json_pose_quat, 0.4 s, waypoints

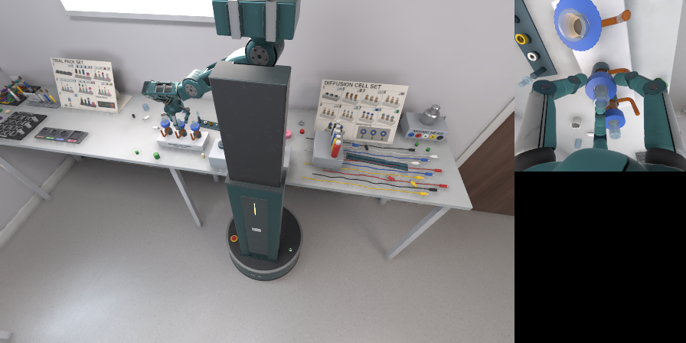R 196 490 125, 0 -1 -100, -70 72 0, 47, tips 0 -31 153, 28 16 153, -27 16 153. Base. Camera -699 -157 986, 60 16 -79, 21 -98 -3
{"arm": {"position": [0.196, 0.490, 0.125], "rotation": [0.001, 0.376, -0.927, 0.003], "gripper": 0.047, "thumb": [0.000, -0.031, 0.153], "index": [0.028, 0.016, 0.153], "middle": [-0.027, 0.016, 0.153]}, "base": [0.000, 0.000, 0.000]}

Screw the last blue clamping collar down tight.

{"arm": {"position": [0.195, 0.490, 0.125], "rotation": [0.000, 0.533, -0.846, 0.003], "gripper": 0.052, "thumb": [0.000, -0.034, 0.153], "index": [0.030, 0.017, 0.153], "middle": [-0.029, 0.017, 0.153]}}
